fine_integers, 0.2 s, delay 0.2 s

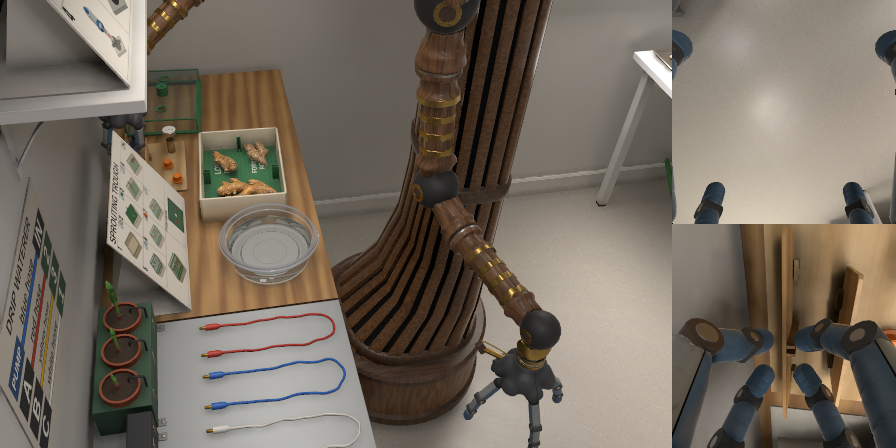R 812 -274 867, 14 0 -99, -68 72 -10, 33, tips 0 -27 178, 27 0 179, 0 26 179, -27 0 179. L -43 679 715, 0 0 -100, 0 -100 0, 195, tips 0 110 179, 110 0 179, 0 -110 179, -110 0 179. Base. Camera 586 1460 2138, -17 -71 -69, -98 21 2
81167,-27359,86718,-11198,27962,-846,3334,0,-2651,17841,2685,-1,17892,47,2643,17926,-2715,28,17911,-4298,67892,71543,-31403,3,44,19540,0,10969,17886,10981,0,17880,-1,-10982,17880,-10983,-1,17879,0,0,0

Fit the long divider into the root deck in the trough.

81318,-27387,84237,-11246,28100,-784,3126,0,-2502,17889,2430,-1,17894,47,2387,17928,-2458,27,17912,-4308,67905,71527,-31403,3,39,19540,0,10969,17886,10980,0,17880,-1,-10982,17880,-10984,-1,17878,6,0,1
